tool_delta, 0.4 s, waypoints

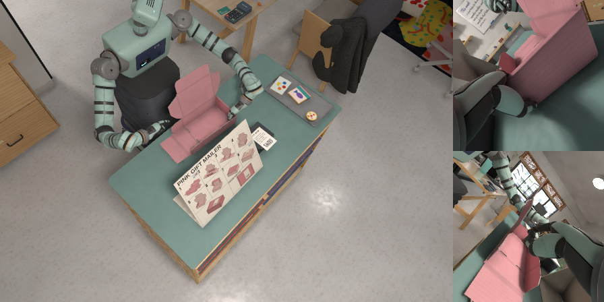R -231 1287 756, 34 89 30, 66 -45 60, 0, tips 27 66 80, 25 93 102, 4 34 54. L 103 1404 920, -13 99 -8, 69 15 71, 4, tips 13 -36 103, 17 -52 104, 4 -53 103. Base. Camera 2239, 5 89 46, 100 -5 0

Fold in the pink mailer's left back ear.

R561468563518501500500t500500500i500499500m500499500 L500501502500501500496t506476487i499516493m500506497 B500500500
